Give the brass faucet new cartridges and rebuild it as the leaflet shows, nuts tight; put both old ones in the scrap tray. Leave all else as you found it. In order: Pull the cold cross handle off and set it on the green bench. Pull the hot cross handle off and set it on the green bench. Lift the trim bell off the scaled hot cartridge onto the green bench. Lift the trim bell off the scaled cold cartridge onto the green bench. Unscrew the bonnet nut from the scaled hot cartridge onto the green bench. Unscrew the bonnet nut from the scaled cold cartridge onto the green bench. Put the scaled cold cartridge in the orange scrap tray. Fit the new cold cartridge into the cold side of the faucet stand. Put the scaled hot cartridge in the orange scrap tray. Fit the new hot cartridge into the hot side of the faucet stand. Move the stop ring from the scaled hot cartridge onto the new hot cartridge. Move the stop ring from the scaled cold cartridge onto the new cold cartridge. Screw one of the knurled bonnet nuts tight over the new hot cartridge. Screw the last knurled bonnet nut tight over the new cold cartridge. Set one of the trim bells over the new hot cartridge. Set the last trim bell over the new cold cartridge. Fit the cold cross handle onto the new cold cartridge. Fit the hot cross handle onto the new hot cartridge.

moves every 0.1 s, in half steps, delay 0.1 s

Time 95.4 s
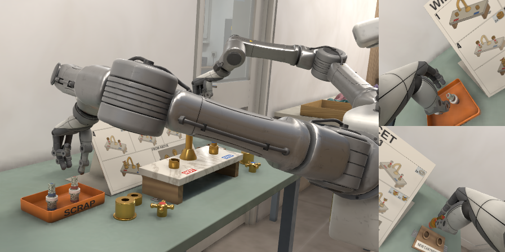C512 R514558628496600504423494563001t516538634i517561636m507549568r489546560e623513615 L432581503500600500581501441041t514477634i525420636m507421635r489456571e482522405

R462464404t500513496 L503500499i500502500m500502500
R461474399t500513496 L503502499t500494499i500505499m500503499r500500498
R460480397t500513496 Lt500499500i500501500m499500500r500501500
R462482395t500513496 L502502501i500499500m500499500
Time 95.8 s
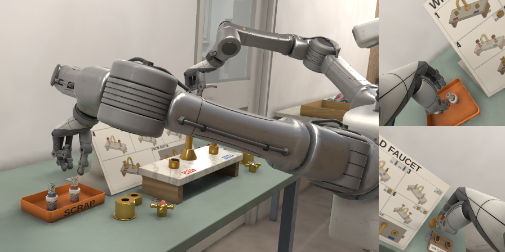C512 R506550609496600504423494563001t516538634i517561636m507549568r489546560e614506610 L432582503499600500581501441035t514475634i525424635m507424635r489456571e482522405

R460484395t500513496 Lr500500501
R462482397t500513496 L503502499
R462484397t500513496
R464486396t500513496e435476448 L504502499
